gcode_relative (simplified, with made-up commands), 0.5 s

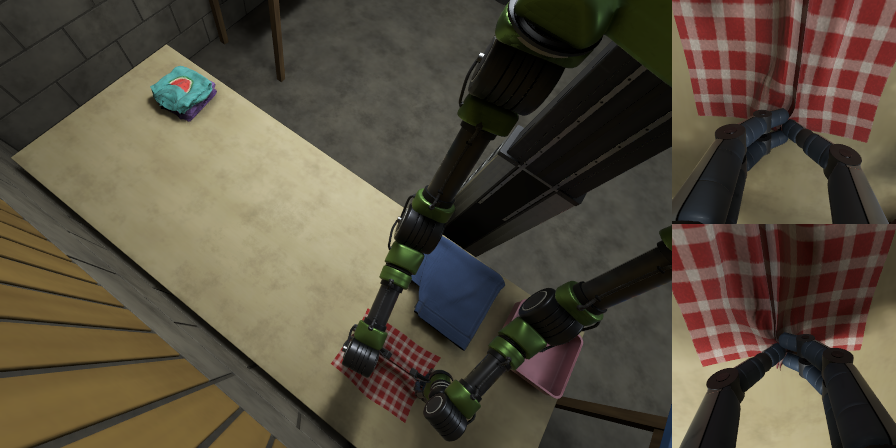R 543 -99 36, 8 1 -100, 99 7 8, 0, tips 0 -7 145, 12 3 147, -12 4 146. L 525 134 36, 8 1 -100, -99 -8 -8, 0, tips 0 7 144, 12 -4 147, -12 -2 145. Base. Camera 657 -215 1113, -32 -16 -93, -62 78 8

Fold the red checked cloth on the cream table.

T1 G91 G1 X6.6 Y0.1 Z42.6 A0.9 B-12.9 C-0.1 S0.0
T2 G91 G1 X6.9 Y0.4 Z43.3 A1.2 B-12.3 C-0.1 S0.0
